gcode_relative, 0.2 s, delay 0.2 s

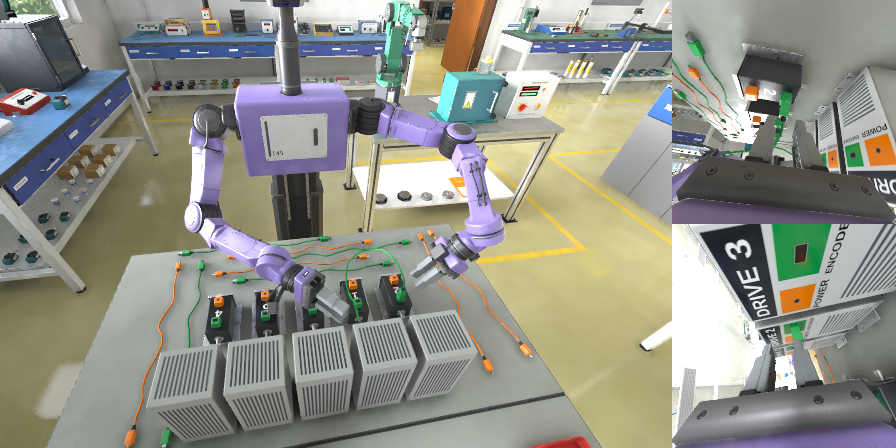R 642 50 180, 71 70 -12, -9 -8 -99, 27. L 558 281 148, 0 -62 -78, 100 -1 0, 27. Base. Camera 1016 -43 787, -73 15 -66, 18 98 2

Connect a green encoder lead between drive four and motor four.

T1 G91 G1 X-23.4 Y-11.5 Z45.0 A-5.2 B4.2 C0.7 S26.7
T2 G91 G1 X-6.5 Y-0.9 Z23.3 A3.6 B-1.0 C0.5 S26.7
